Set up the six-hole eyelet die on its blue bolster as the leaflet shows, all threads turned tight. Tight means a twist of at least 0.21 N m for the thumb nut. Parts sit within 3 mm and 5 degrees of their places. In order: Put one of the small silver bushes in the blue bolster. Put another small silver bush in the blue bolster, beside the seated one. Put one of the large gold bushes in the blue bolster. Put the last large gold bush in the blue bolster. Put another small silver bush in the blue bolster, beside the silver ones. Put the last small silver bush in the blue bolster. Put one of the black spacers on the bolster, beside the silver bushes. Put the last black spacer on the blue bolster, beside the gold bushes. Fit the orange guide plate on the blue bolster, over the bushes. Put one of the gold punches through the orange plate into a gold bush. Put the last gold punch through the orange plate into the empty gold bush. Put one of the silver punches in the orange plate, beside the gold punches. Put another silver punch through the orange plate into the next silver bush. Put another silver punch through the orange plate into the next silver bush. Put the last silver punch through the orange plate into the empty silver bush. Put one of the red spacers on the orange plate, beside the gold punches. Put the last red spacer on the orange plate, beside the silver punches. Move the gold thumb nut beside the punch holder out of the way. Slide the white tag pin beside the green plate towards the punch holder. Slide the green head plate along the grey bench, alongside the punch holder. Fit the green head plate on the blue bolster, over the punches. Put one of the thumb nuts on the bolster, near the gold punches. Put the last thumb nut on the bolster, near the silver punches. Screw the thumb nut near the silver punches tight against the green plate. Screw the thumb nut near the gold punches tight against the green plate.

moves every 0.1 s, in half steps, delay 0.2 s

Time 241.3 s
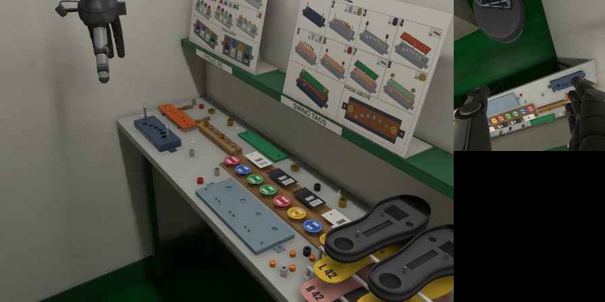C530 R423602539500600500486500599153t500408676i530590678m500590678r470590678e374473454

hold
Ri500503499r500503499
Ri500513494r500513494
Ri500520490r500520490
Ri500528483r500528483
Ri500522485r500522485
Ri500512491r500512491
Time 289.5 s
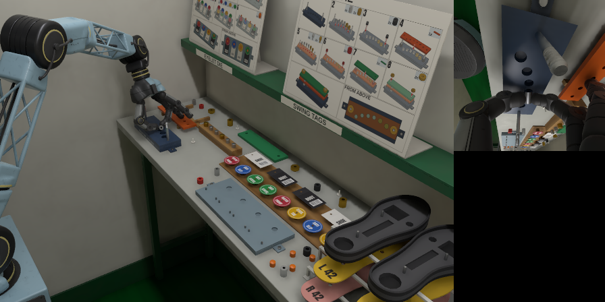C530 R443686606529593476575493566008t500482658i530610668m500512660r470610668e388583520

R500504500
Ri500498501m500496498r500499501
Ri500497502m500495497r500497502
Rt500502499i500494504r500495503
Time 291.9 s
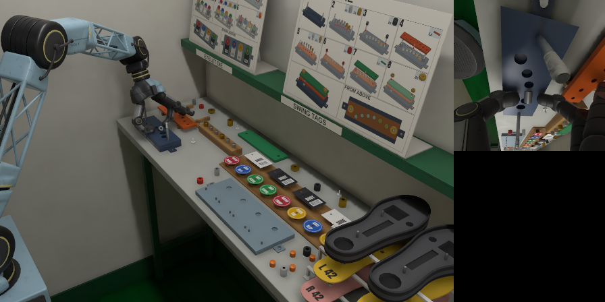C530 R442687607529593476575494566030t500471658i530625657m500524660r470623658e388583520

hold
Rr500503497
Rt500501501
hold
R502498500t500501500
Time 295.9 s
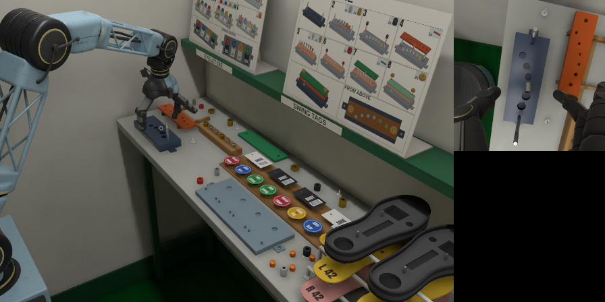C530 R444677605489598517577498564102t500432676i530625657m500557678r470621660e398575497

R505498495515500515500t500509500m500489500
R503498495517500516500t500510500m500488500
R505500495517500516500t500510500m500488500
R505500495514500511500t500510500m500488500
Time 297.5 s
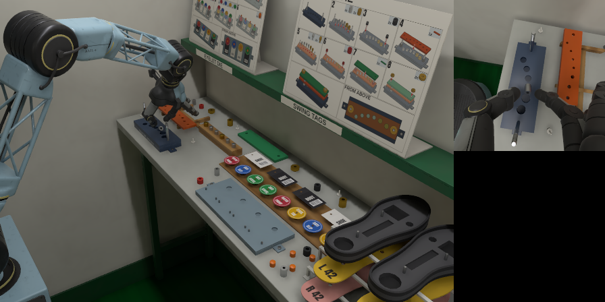C530 R445677604473590535577498564028t500470676i530623659m500521677r470622659e405575489

R496512499500506502500t500501500i500505496m500502500r500501499
R498516498t500501500i500505495m500501500r500500499
R498518498t500499501m500508502r500501499
R498516500t500500501i500504496m500504502r500504496
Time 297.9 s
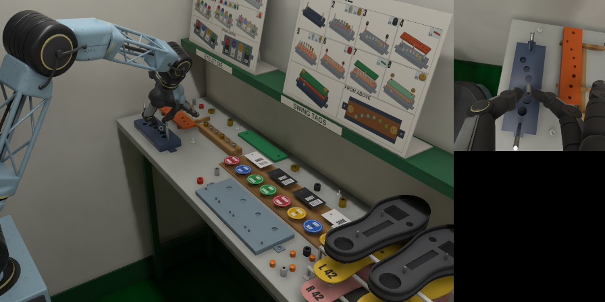C530 R444678604474590535579499561019t500475675i530621661m500517676r470623658e404574489

R500514500r500505496
R500510500i500505496m500501501
Ri500505496
R500502500r500501499
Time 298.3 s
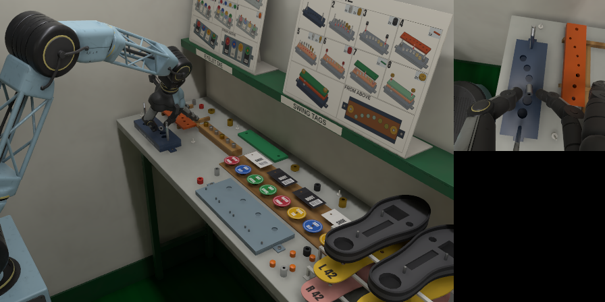C530 R444682604474590535579499561025t500475676i530621660m500523678r470624658e405575489

Ri500501499
Ri500501499
hold
hold
R500500500
R500502500
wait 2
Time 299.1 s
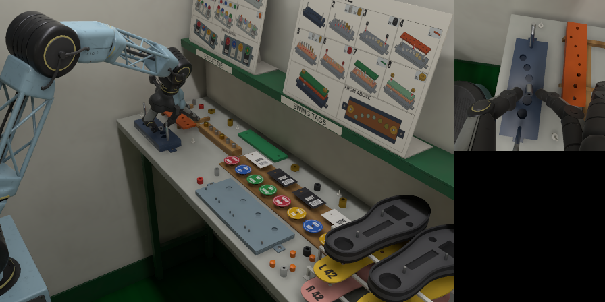C530 R444682604474590535579499561025t500475676i530623658m500523678r470625657e405575489

hold
hold
R500502500
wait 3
R500500500t500503500m500496500
Rt500505500m500494500
hold
Rt500505500m500494500
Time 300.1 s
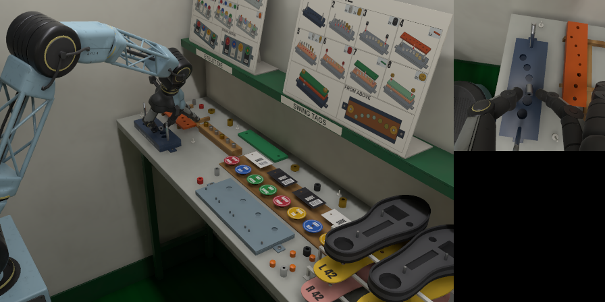C530 R444682604473590535579499561022t500476676i530623658m500521678r470625657e406575489

Rt500505500m500494500
Rt500505500m500494500
Rt500501500m500497499r500499500
R500500500t500503498i500499500m500493496r500497503
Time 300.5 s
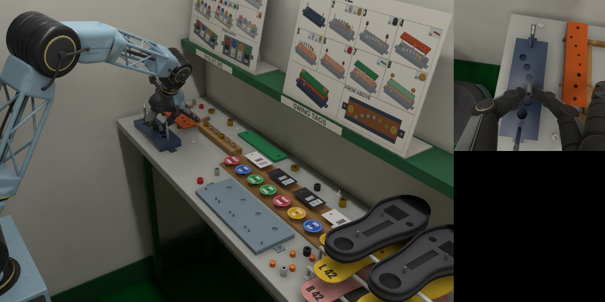C530 R444682604474590535579499561012t500481676i530623658m500515679r470625657e406575489

R500500500500500498500t500505497i500495504m500490495r500493506
R500500500497500495500t500504498i500493506m500494497r500493506
R498498502491500492500t500503499m500497499r500492506
R497496505484500488500r500493505
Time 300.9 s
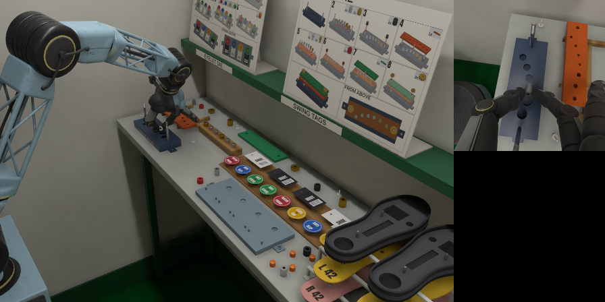C530 R444682604474590535579499561010t500481676i530617664m500514678r470621660e405575489

R497496505477500485500i500501499r500494504
R494496507473500480500r500495504
R494496507472500478500
R494494507472500478500t500504499i500501499m500495498r500496503
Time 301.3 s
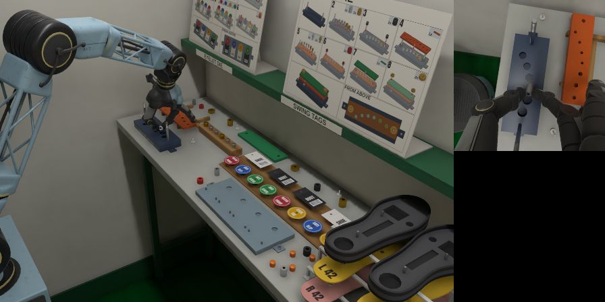C530 R444682604482595524579500561010t500481676i530614666m500514678r470613666e402575493

R494496509472500480500i500501499m500494498
R494498509475500483500t500504498i500500499m500493497r500497502
R497498505481500486500t500503499i500501499m500497499r500497502
R498500502490500490500m500497499r500498501
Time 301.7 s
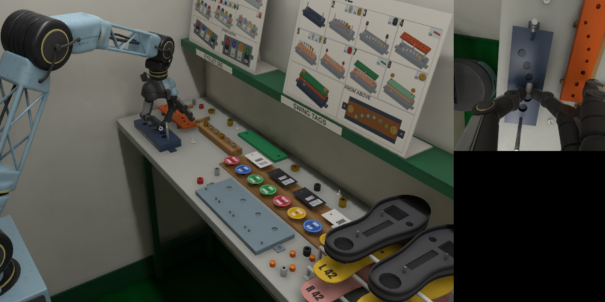C530 R443681605495600505579500561004t500483675i530611668m500511677r470609669e397577502

R500500500t500502500
Rt500501500i500504497r500499501
Rt500499501i500505496m500500501r500499500
Ri500507495r500501499
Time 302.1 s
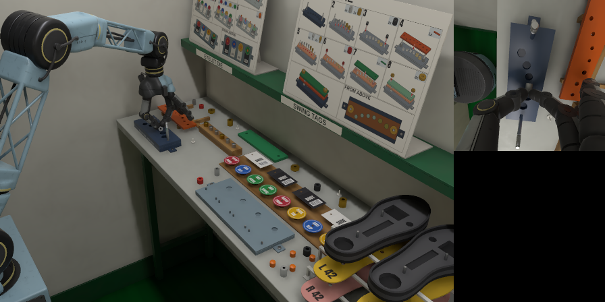C530 R443681606501600499579500561000t500485674i530608670m500508676r470606671e395578506

Rr500504497
R500498500t500501500i500508494m500499500r500504497
R500490500
R500480500r500501499
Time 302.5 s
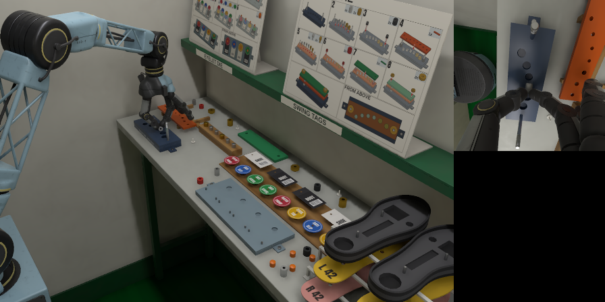C530 R443681606501600499579500561001t500484675i530611668m500509677r470608670e395578506

R500480500t500502500m500498500
R500486500i500504497m500498499r500499501
Rt500501501i500513489m500500502r500515489
Rt500503501m500499502
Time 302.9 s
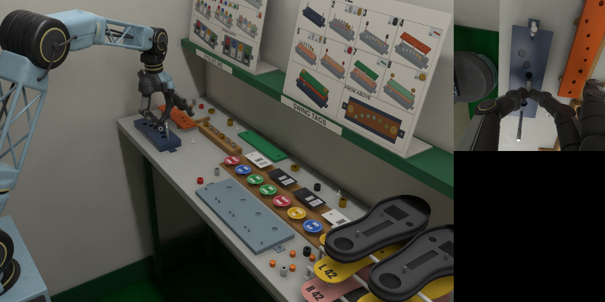C530 R443678606501600499579500561000t500486675i530612668m500508677r470609668e395577506

Rm500499501r500513490
Rt500505500
Rt500500499
Rt500489503m500510503
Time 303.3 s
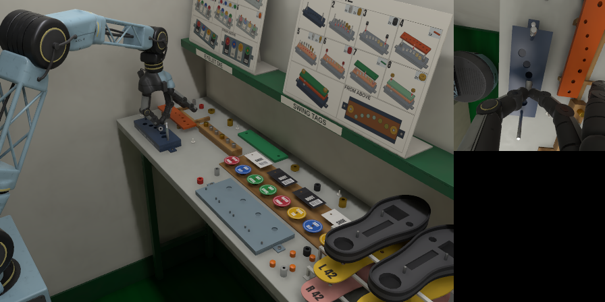C530 R443677606501600499579500561000t500487676i530620661m500508679r470625657e395577506

Rt500466508m500530506
Rt500436505m500565504
Rt500437500m500570498
Rt500451494m500550494
Rt500473493m500526493
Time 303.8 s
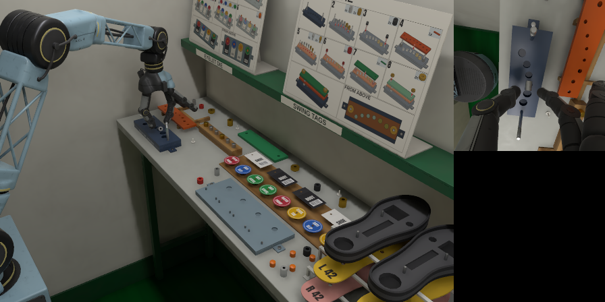C530 R443677606501600499579500561054t500460684i530620661m500537685r470625657e395577506

Rt500484494
Rt500490496m500505498
R500498498500498500500t500497497m500500499
R500492498500492502500t500503499m500496500
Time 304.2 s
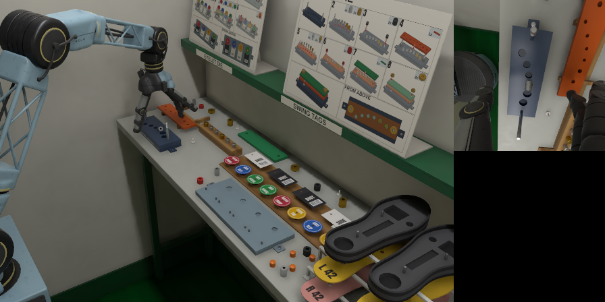C530 R443677606501600499579500561153t500412678i530620661m500588679r470625657e395577506

R500486500502482502500t500508499m500492499
R500482500502468500500t500509499m500491499
R500480500504456501500t500510499m500490499
R500480500504444503500t500509500m500490500
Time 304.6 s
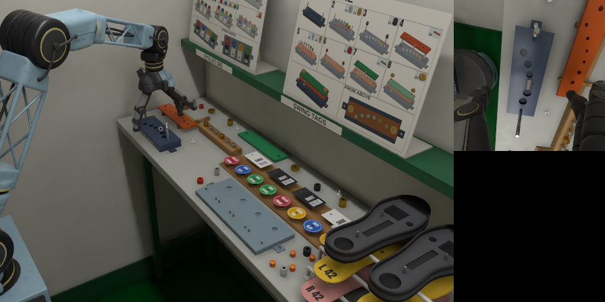C530 R443676606500600499575500566149t500413677i530620661m500585679r470625657e395577505

R502482498503436505500t500508500m500490500
R498482500503432505500t500507500m500489500
R498482500503434505500t500506499m500489500
R500484500503434507500t500507499m500489500e531508490
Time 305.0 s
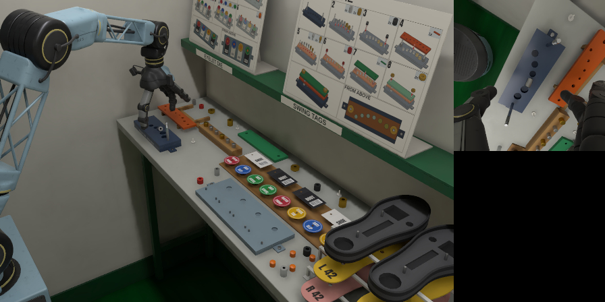C530 R443672606499600502545499589125t500424676i530620661m500572678r470625657e397577502

R500486500501434506500t500507499m500489500
R502486500501434506500t500508500m500488500
R498484502499432506500t500508500m500488500
R500486500499432506500t500509500m500488495
